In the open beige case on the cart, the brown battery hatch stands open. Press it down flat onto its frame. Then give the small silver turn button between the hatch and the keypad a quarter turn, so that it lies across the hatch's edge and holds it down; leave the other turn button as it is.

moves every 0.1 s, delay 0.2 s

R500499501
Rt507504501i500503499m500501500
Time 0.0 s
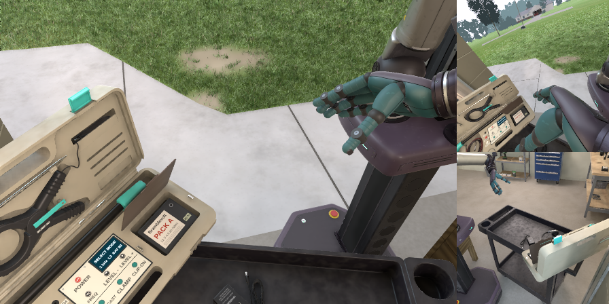C546 R541587350422560482487513598096t515488623i521606624m504606625r487607622l472604602e603534416

Rt537527501i501509496m500509499r500504499
R500500502t558557487i503525486m500522495r499513495l497504497
Rt550582467i505530479m500539482r497528485l494509493
Rt510587453i505528478m500535479r496531480l490516486
Rt485561464i503516485r496521484l491516485
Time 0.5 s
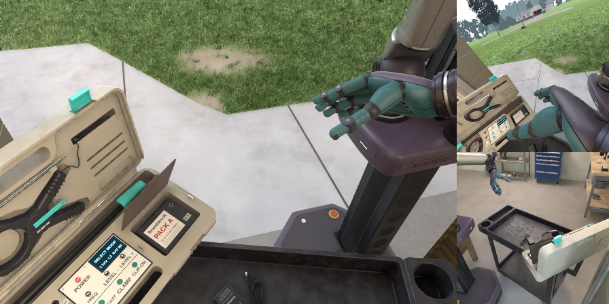C546 R541587350422560482487513598082t565525619i523621617m504623623r487616619l471605602e603534416

Rt480532481i501505495l494508492
Ri498497503m501500500r499502498
Rt495494506i493473521m500479515r500489509l499499501
Rt492478512i491441528m500425517r503447521l502477512
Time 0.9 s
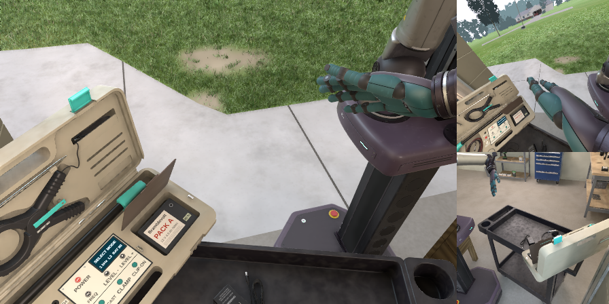C546 R541587350422560482487513598031t561600576i527641600m504651604r483642600l462619591e603534416

Rt483464511i493421519m501399482r506409498l510438506
Rt471456500i497438506m502421455r507415458l515425477
Rt473464494m502467455r504453450l512449457
Rt481477493l508482466
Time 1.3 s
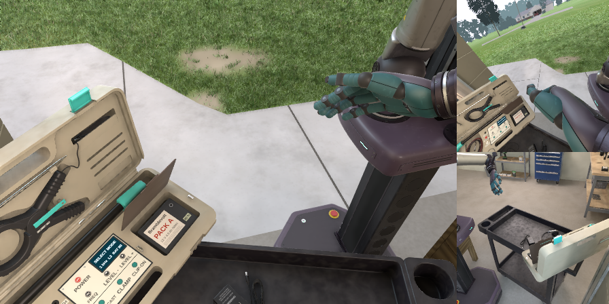C546 R541587350422560482487513598000t546575589i516572629m505559608r487566613l468572604e603534416

Rt491490497i500498499r500499491
Rt496497497i500497499r500500495l501500495
R492503503502498499500t498498498i500495498r500500496l500501496
R478508506504494498500t499499499i500498499
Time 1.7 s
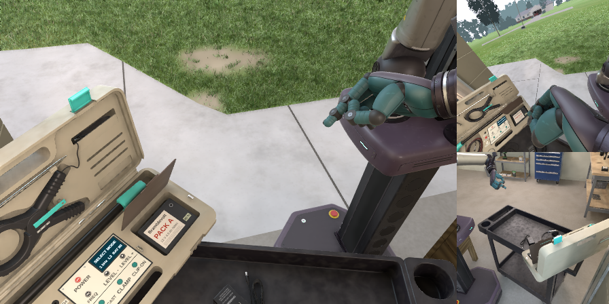C546 R541587350422560482487513598000t523546582i517552626m506543575r490540570l478538563e603534416

R459515509507490497500
R444521512510487496500i500502501
R435526514511486495500i500502501
R432529514512485494500
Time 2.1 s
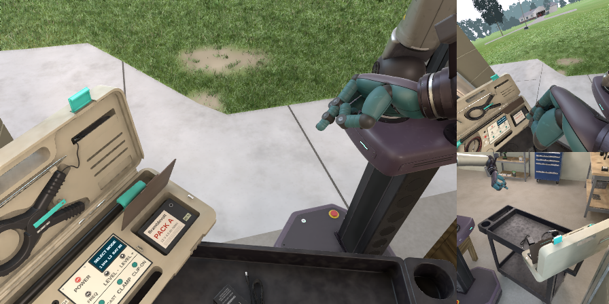C546 R531591352426564479479507598000t521544580i518546624m506543575r490540566l478539560e602534416

R431530514512485494500
R430531514512485495500
R430532515512485495500
R431533515512485495500
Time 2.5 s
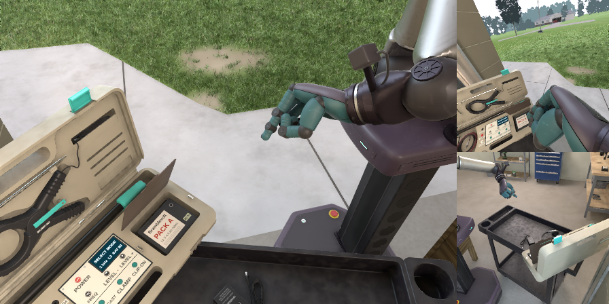C546 R513599355433570477466498594000t521544581i518548625m506543575r490540566l478539560e597535413

R432534514512484495500e475511478
R432534514512484495500e471513476
R433536513511484495500e467516476
R433537513511485495500e462519477
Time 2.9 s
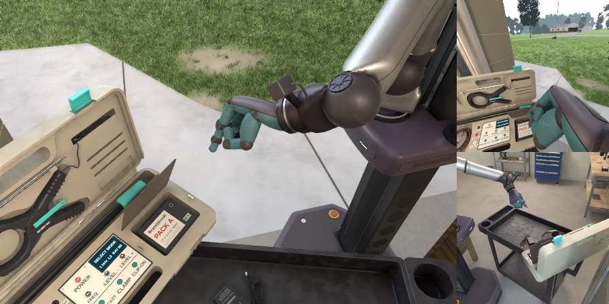C546 R491610359441577477451488586000t521544581i518548625m506543575r490540566l478539560e589538406

R434538513511485495500
R435540513512485495500
R438540513512484495500
R442540512512484495500
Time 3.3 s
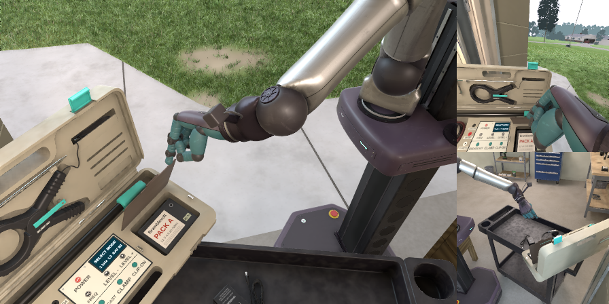C546 R470622363450583478437482575000t521544581i518548625m506543575r490540566l478539560e577545400

R450536510511486496500
R460531508509488496500
R473522505506491497500
hold
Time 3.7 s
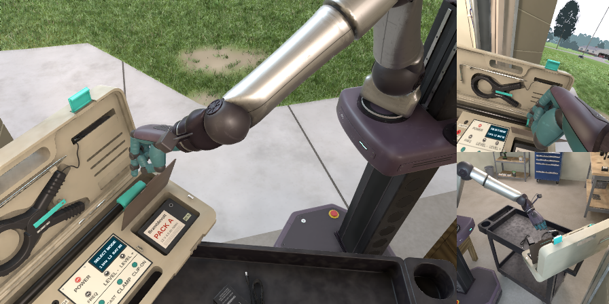C546 R451636366459589482423476560000t521544581i518548625m506543575r490540566l478539560e563553397

hold
R499501502
hold
hold
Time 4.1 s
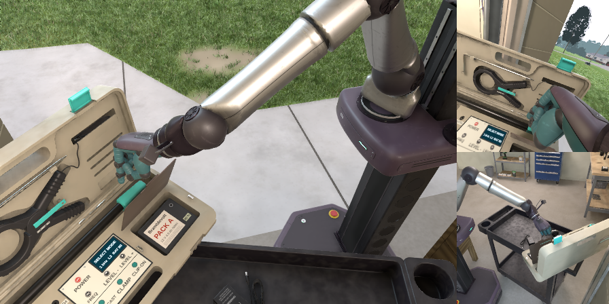C546 R447640367461591483420476555000t521544581i518548625m506543575r490540566l478539560e559555397

hold
hold
R501498502
R502497502
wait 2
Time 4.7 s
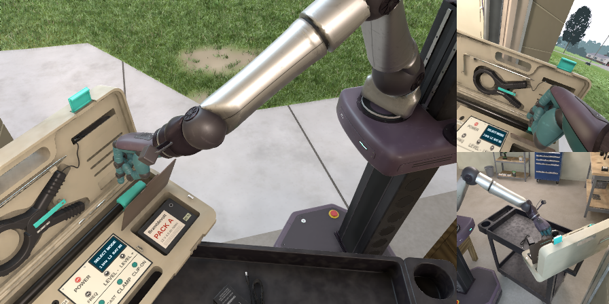C546 R447640367461590483420476555000t521544581i518548625m506543575r490540566l478539560e559556397

hold
R501502502
R500516504e498508489
R500531506501501501500e495515482
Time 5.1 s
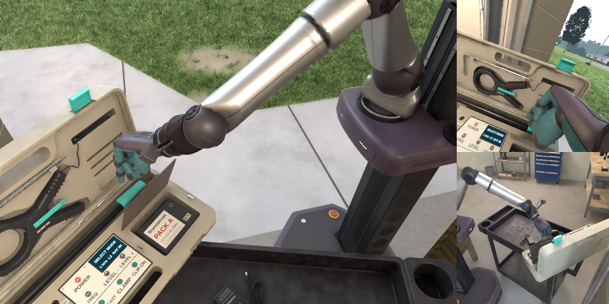C546 R447639367461590483420476555000t521544581i518548625m506543575r490540566l478539560e559555397

R501541504e493520478
R504541501e494520479
R511534494499500500500e499515481
R520527487498500499500e504509483
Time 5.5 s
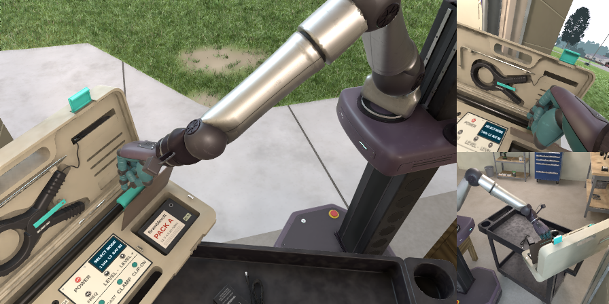C546 R447650368460590484421475555000t521544581i518548625m506543575r490540566l478539560e557560392

R527524482498499498500e509506483
R531525481498499498500
R531530482499499498500
R528533484499500498500
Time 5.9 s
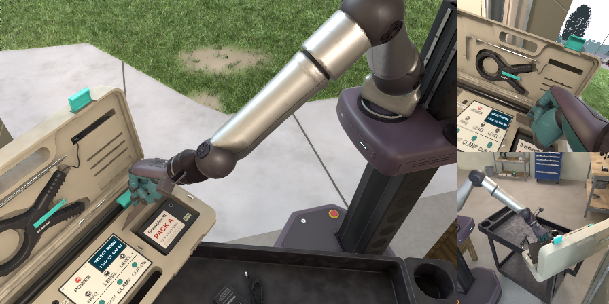C546 R454659363462591482420477555000t521544581i517548625m506543575r490540566l478539560e560563386

R524537487499500498500
R520539489
R515542492
R511542495499500499500e500528476
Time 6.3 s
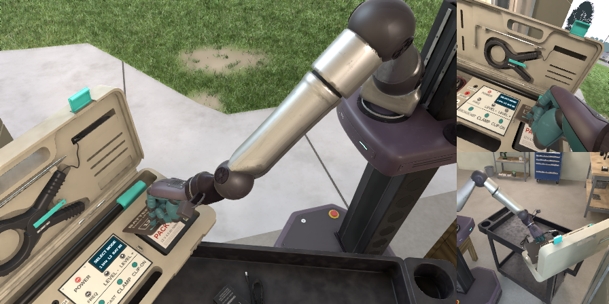C546 R462670358464591481419479555000t521544581i517548625m506543575r490540566l478539560e561567380

R506537498e499527479
R503530500e499524483
R501522501e497519489
R500515502e497514493
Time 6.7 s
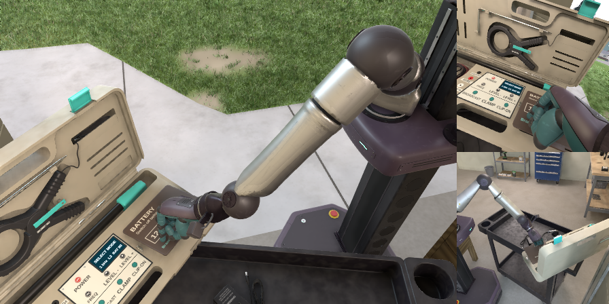C546 R464683356465591480419481556000t521544581i518548625m506543575r490540566l478539560e561575373

R500511502e497510495
R500507501e498507497
R500505502e498506498
R500504502e499505498
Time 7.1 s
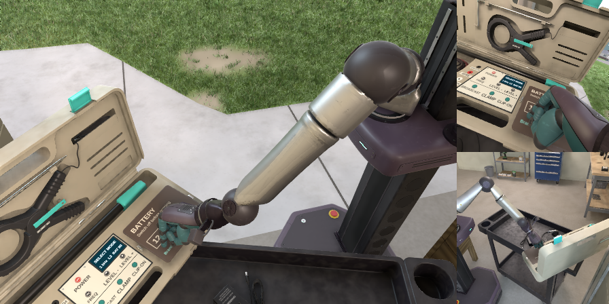C546 R464687356464591480419481556000t521544581i518548625m506543575r490540566l478539560e561579371

R500503502e499504498
R500503501e499504498
R500503501e498504499
R500503502e498504499
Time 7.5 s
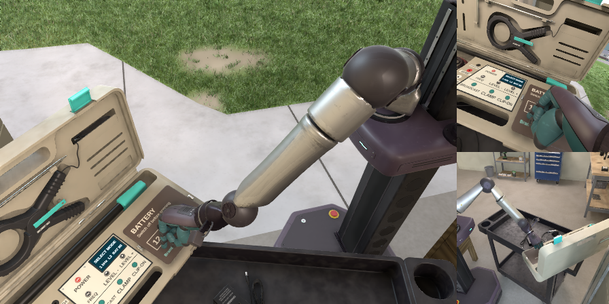C546 R464689357465591480419481556000t521544581i518548625m506543575r490540566l478539560e560580371

R500503502e498504499
R500503502e499503499
Re499503499
R501503501
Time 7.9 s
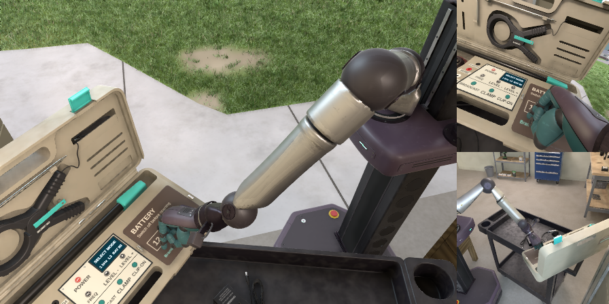C546 R464690357464591480419481556000t521544581i518548625m506543575r490540566l478539560e560581370

R501503501
Ri499500500
hold
hold
R501503502500500500500
Ri500501500
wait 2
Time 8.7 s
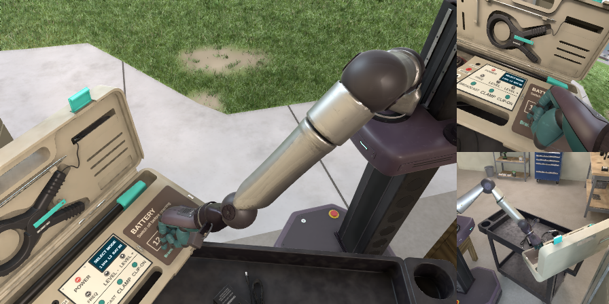C546 R463690357464591480419480556000t521544581i517547624m506543575r490540566l478539560e560582370

R501495500i499503501
R497488498i499502501
R484482495500500501500i499503501
R469480493500500502500i500501500
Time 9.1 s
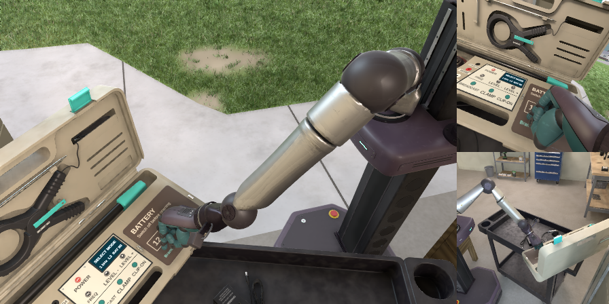C546 R463689357464591480419480556000t521544580i517547624m506543575r490540566l478539560e560581370

R460486491499500503500
R458493491
R467502493i500499500
R479508497500500501500i500500501
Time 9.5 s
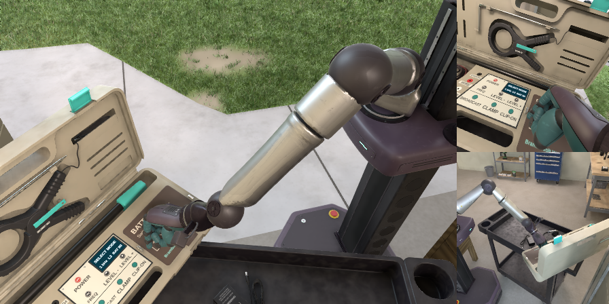C546 R452685354462590480420478556000t521544580i517548624m506543575r490540566l478539560e553582375

R490509501i500499500
R497507503
R501504506
R503501509i500501500
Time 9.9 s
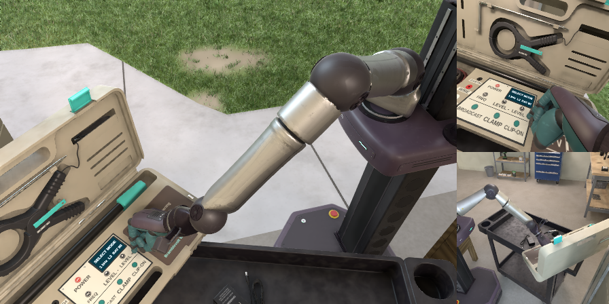C546 R447687353461590480420478556000t521544580i517547624m506543575r490540566l478539560e549587376

R504499510
R505497511
R506498510
R507499509e507498495
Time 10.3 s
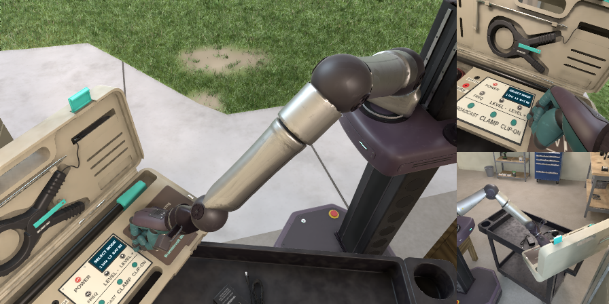C546 R448688355461590480420478556000t521544580i518546624m506543575r490540566l478539560e550586376

R508500507
R509501505
R508502503i499503501
R508502501
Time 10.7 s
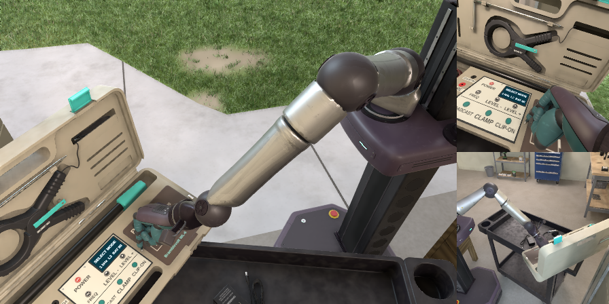C546 R450687357461590480420478556000t521544580i518545624m506543575r490540566l478539560e552585374

R507502500i499504501
R506502499i499504501
Ri499504501
Ri499505501
